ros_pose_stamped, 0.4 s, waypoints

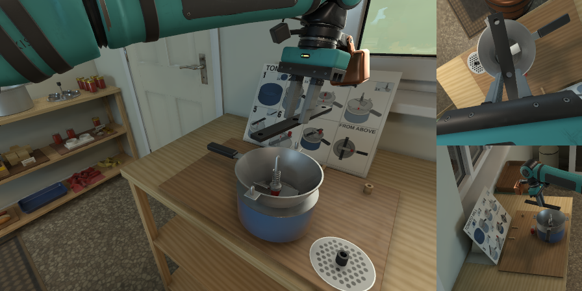R 772 16 248, -27 -5 -96, -15 99 -1, 25. Camera 459 -291 424, 35 79 -49, 89 -44 -7
pose: {position: {x: 0.7717, y: 0.0158, z: 0.2479}, orientation: {x: 0.074, y: -0.987, z: 0.013, w: 0.138}}
gripper: {position: 0.0249}

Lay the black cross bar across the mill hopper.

pose: {position: {x: 0.7243, y: 0.0036, z: 0.2084}, orientation: {x: 0.204, y: -0.969, z: 0.029, w: 0.139}}
gripper: {position: 0.0000}
